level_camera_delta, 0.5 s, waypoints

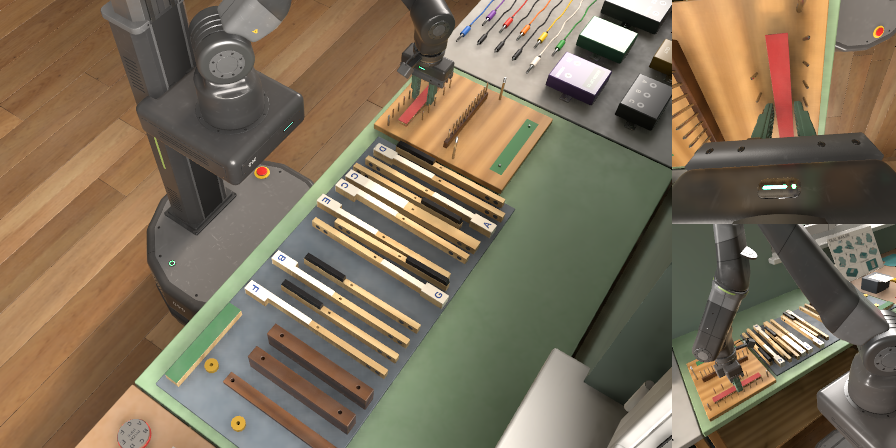R 193 1222 1183, 0 100 0, -82 0 58, 28. Base. Camera 1258, -1 83 56, 100 1 0

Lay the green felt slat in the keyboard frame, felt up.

R493431490500500500500 B500500500
